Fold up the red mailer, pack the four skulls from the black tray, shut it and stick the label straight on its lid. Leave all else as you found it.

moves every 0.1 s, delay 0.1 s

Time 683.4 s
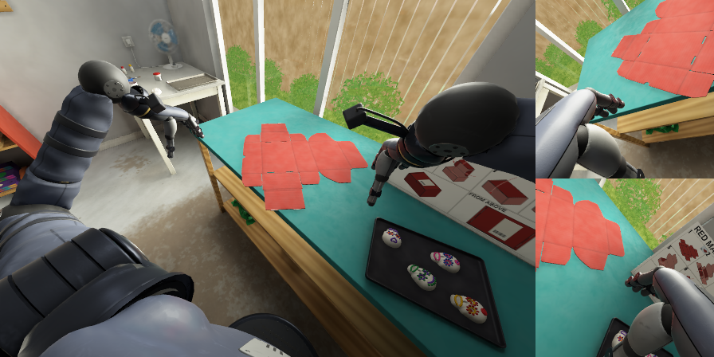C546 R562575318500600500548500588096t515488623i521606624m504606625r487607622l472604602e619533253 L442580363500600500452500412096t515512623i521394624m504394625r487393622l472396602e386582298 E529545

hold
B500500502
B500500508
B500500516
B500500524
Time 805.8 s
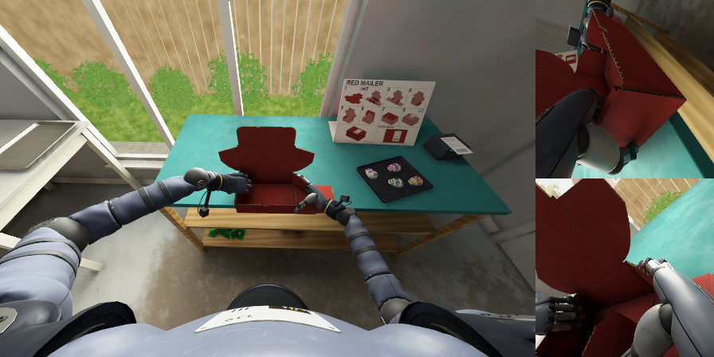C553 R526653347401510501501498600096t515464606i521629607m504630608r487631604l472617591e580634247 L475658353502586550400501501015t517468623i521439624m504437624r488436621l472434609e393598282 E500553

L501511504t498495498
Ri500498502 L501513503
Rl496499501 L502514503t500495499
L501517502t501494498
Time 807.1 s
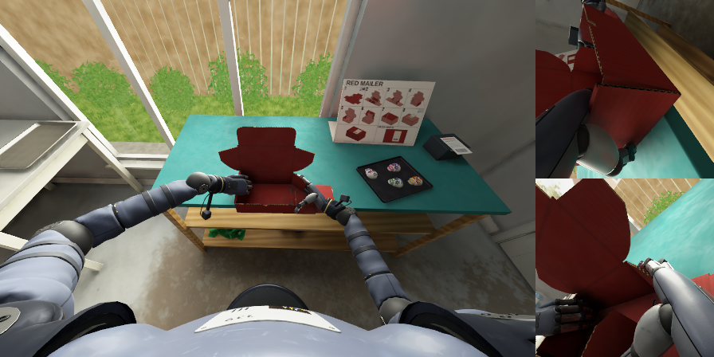C553 R526653348400510501500498600096t515464607i521630607m504630608r487631604l472618591e580634248 L475661355502585553400501501014t514467622i521439624m504437624r488436621l472434609e394600282 E500553

R504499503494498509500t500501501i500498501r500494505l499500501 L498515504501501504500t504479493i500509497m500505498
R512497507496497504500t501505504i500497502m500498501l499502499 L496513504501501504500t505465484i500517494m500509497
R521497513499496499500r500495505l500503498 L497512504501501504500t505465482i500515494m500508497
R526498516502494495500t500505503r500498502 L498511503501502504500t505467482i499515494m500507498r500502500l500503500
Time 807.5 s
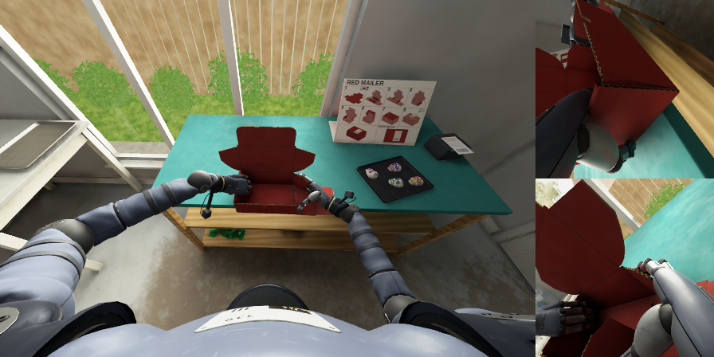C553 R530651348400509497497502600096t515466609i521627609m504629609r487626609l471619591e583633248 L474661355497585552400496502004t515462621i521444623m504442622r488439622l472437610e394600282 E500553

R525499516502493493500t500504503i500498502m500498501r500498502 L497510503t505467482m501507498r500503500l500504500
R520501514502493492500t500499501m500498503r500496503l501497503 Lt505467482i499517493r500504500
R514502512502494492500t500506505i500491508m500490509r500488508l501489510 Lt506466482i500519493m501509497r500504500l500503500
R509502510501494493500t500509506i501489508m500489509r500487508l501489510 Lr500506497
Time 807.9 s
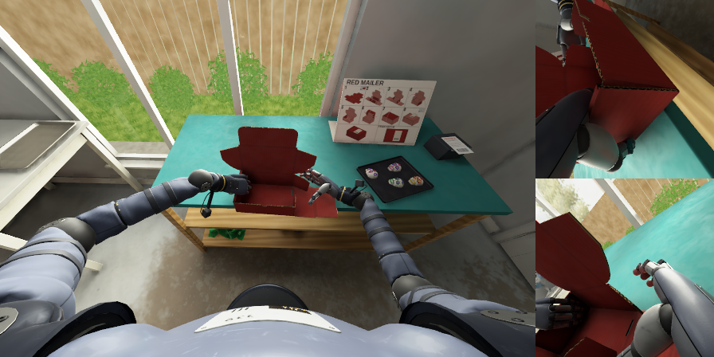C553 R540651353403520487486499599096t515470612i521625611m504627611r487622612l471619591e589628257 L474661355496585553400494503004t515461622i521443623m505442623r488441622l472441610e394600282 E500553

R507502509501494493500t500510506i501488509m500488509r500488508l500489509 Lt504466481r500507497
R506503509501494493500t500507504i500487508m500488508r500489505l500491506 L496513499499500502500t503464480i494515493
R506503509501494493500t500504503i500489507m500488507r500489503l500488507
R506502509501495492500t500504502i500487505m500487504r500488501
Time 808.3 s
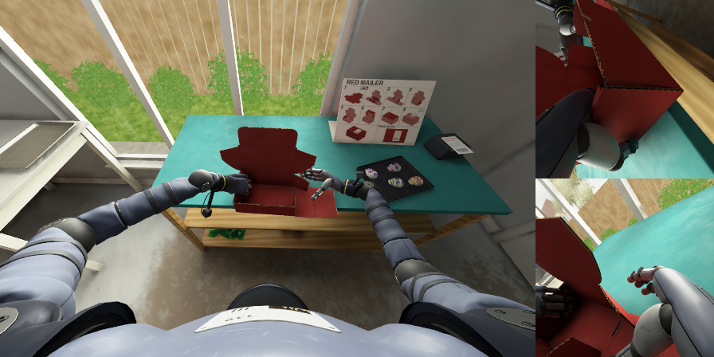C553 R543652356407530478477499597096t515480619i521611622m504612623r487607621l472605602e592624265 L474660355496584554400494503003t518463623i525446623m505444623r487444621l472442610e394600282 E500553

R505503508501495493500t500506504i500487503m500487502r500488500
R505503507501495494500t500507503i500488501m500488500r500488500l500495502
R502502498501496495500t500511504i500494499m500488500r500495500l500493503 Lt504465480i497517493
R497501484500500497500t500512502m500490500r500495500
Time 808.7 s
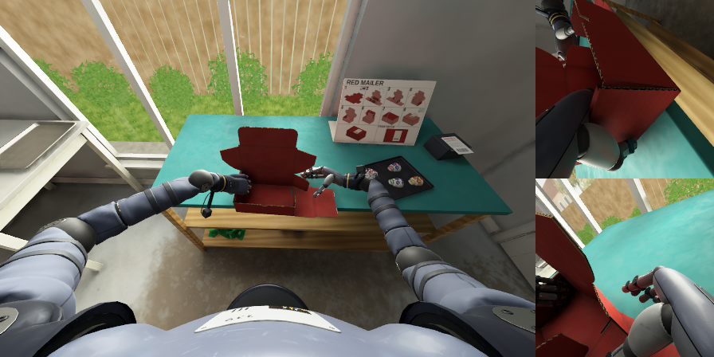C553 R546653358412540472470499595092t515487623i521593627m504596625r488592622l472595607e593620272 L474661355496584554400493503003t517462623i522445623m505444623r487444621l472442610e394600282 E500553

R493501474500503499500t500513501i500496499m500495500e514508466
R492501471500503500500t500513500i500497499m500497500
R487501476499505500500t500505501i500498500m500498500
R478501485499510500500t500504501i500497500m500497500r500496500l500496500
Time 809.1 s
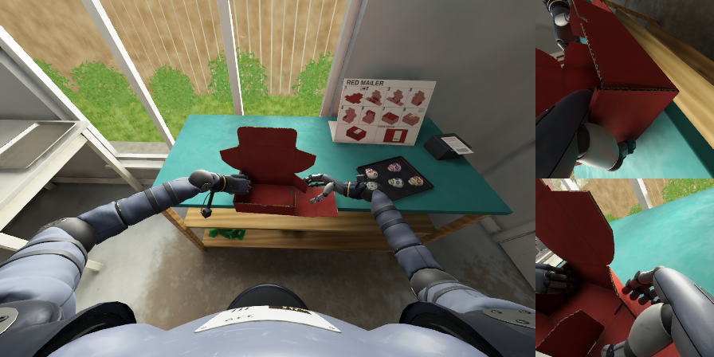C553 R543653347412542476473500596071t515503624i521590625m504589625r488589621l472591609e598623260 L474661355496585553400493504003t515462622i518444624m505443623r487444621l472442610e394600282 E500553

R472501492499513500500t500507501i500493501m500497500r500499500l501500500
R468501496499514500500t500508500i500493500r500501500l500501500
R468501500500515500500t500508500i500493500m500498500r500502500
R468501505500516500500t500506500i500496500
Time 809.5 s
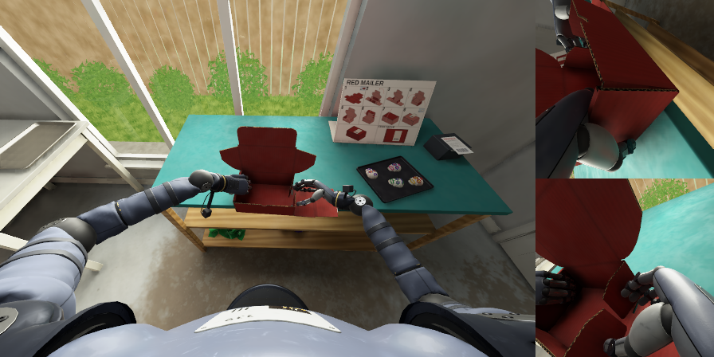C553 R531653344409542493493501600060t515510625i520584626m504586625r488588622l472591609e597626248 L474661355496585553400493504003t515462622i518444624m505443623r487444621l472442610e394600282 E500553

R470500510499515500500t500495499i501506500m500502500
R475500513499512500500t500492499i501508500m500503500
R485501512500509500500t500490499
R496501508500505500500t501493499i500502500m500503500
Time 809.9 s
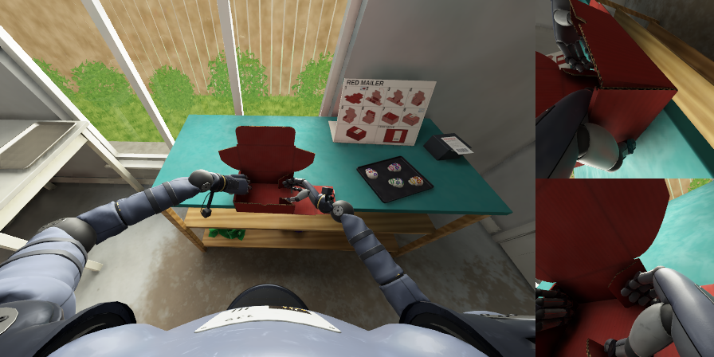C553 R520652348410542512514501599065t514507625i521588626m504586625r488588621l472590609e590630244 L474661355496585553400493503003t515462622i518444624m505444623r487444621l472442610e394600282 E500553

R512502502500500500500t501495499i500499500m500503500 Li502518491
R530503494500495500500m500504500
R543503489500497500500t500499500
R548502488501504499500t500502501m500501500
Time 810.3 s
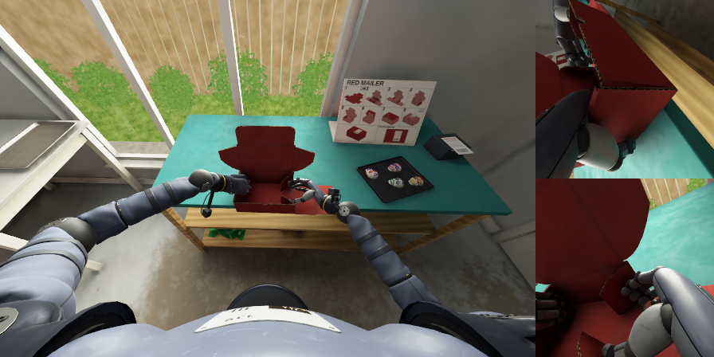C553 R529653346410542511513501599071t515502624i521588626m504589625r488588621l472590609e594629243 L474661355496585553400493503003t515462622i517444623m505444623r487444621l472442610e395600282 E500553

R541501487505508495500t500503501m500499500
R530501485510509489500t500503501
R520500484515509484500t500501500i500501500m500499500r500501500l500501500
R515499483518509480500m500501500
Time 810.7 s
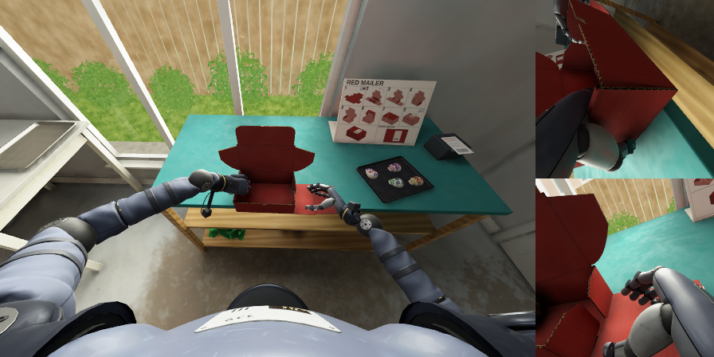C553 R545653340418550527524487596069t515504625i521588626m504589625r488588621l472590609e603624231 L474661355496585553400493503003t515462622i517444623m505444623r487444621l472442610e395600282 E500553

R512500482520509479500t500499500i500502500r500502500l500502499
R511500482520509479500
R511501483520509478500t500498500i500502500m500502500r500502500l500503499
R512502483520509478500
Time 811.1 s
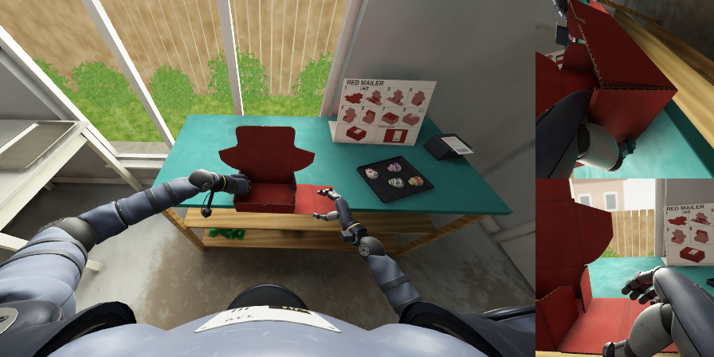C553 R552653333442561554526451583071t515504625i521590626m504590625r488590621l473590609e597624213 L474661355496585553400493503003t515462622i517444623m505444623r487444621l472442610e395600282 E500553

R511502483519509479500i500502500r500502500
R511503483519509479500t500499500
R511505483519509479500t500498500i500502500m500501500r500502500l500502499
R510508484518508481500
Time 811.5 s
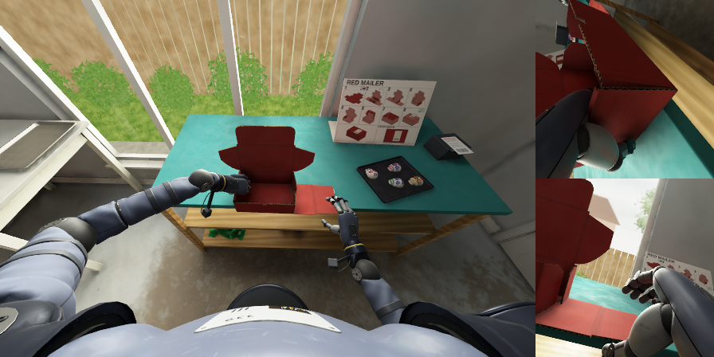C553 R559653325472555578515422561074t515502624i521591626m504591625r487592622l473593608e590622202 L474661355496585553400493503003t515462622i517444623m505444623r487444621l472442610e395600282 E500553

R509515485515507484500t500499500m500501500
R506525485511505488500
R502535486506503493500l499502499
R500545487502501497500
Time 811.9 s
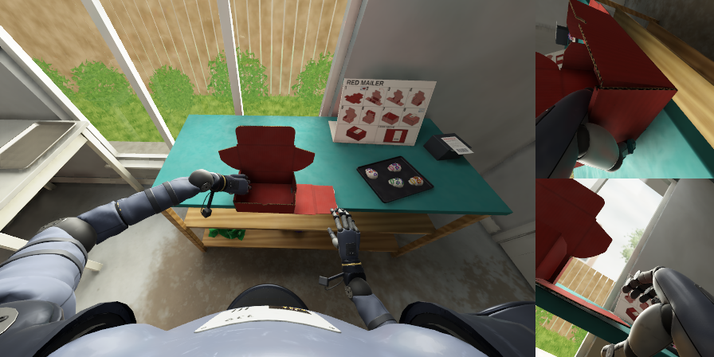C553 R563661318491542590500409542076t515501624i521593626m504592625r487593622l473592608e586623199 L474661355496585553400493503003t515462622i517444623m505444623r487444621l472442610e395600282 E500553

R499539491
R500519497
hold
hold
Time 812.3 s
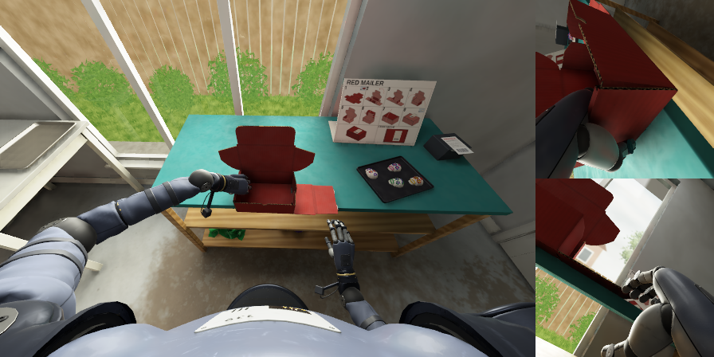C553 R563673314492541591499409541076t515501624i521593626m504592625r487593622l473591609e584626203 L474661355496585553400493503003t515462622i517444623m505444623r487444621l472442610e395600282 E500553

R500500501
hold
hold
R500502502
R500502503
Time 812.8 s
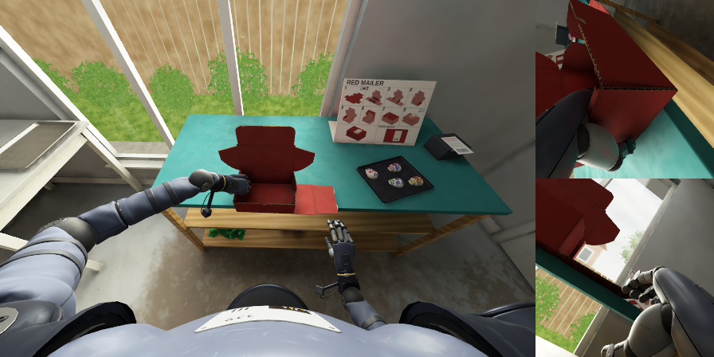C553 R563673314492541591499409541076t515501624i521593626m504592625r487593622l473591609e584626203 L474661355496585553400493503003t515462622i517444623m505444623r487444621l472442610e395600282 E500553

hold
hold
hold
R499515503501502499500
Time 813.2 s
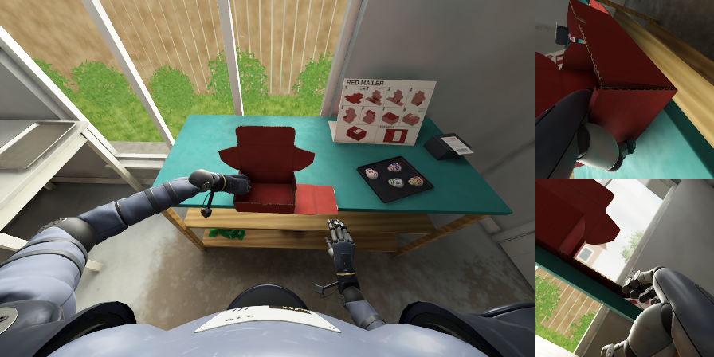C553 R563674314492541591499409541076t515501624i521593626m504592625r487593622l473591609e584626203 L474661355496585553400493503003t515462622i517444623m505444623r487444621l472442610e395600282 E500553

R498527507501503497500
R498519515
R500506520
R502497518500499500500
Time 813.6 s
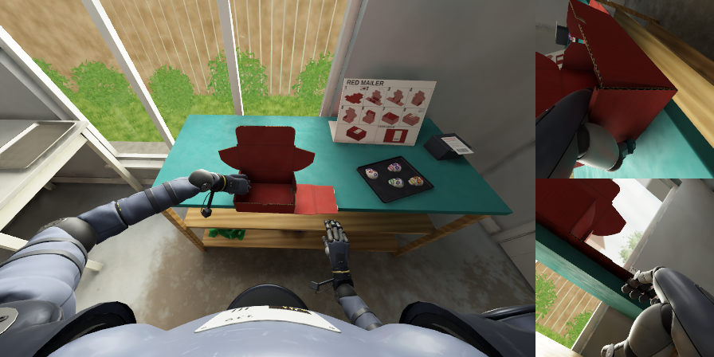C553 R563681319495540591498408540076t515501624i521593626m504592625r487593622l473591609e580630210 L474661355496585553400493503003t515462622i517444623m505444623r487444621l472442610e395600282 E500553

R503491514501497500500e513499508
R503486509501494500500e520495504
R504481505501491500500m500501500
R503478504501489500500
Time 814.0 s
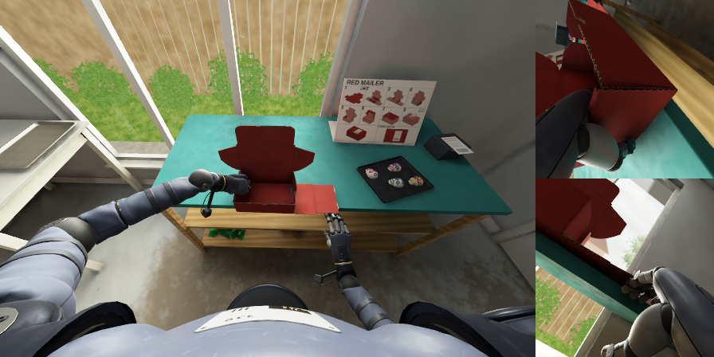C553 R563676323489539591495408539076t515501624i521593626m504592625r487593622l473591609e585629213 L474661355496585553400493503003t515462622i517444623m505444623r487444621l472442610e395600282 E500553

R503476505501487501500t500499500i500501500m500502500r500501500l499505498
R500473507501483501500m500503500
R498472509500480500500t500498500i500502500r500502500
R497472511500480500500m500503500
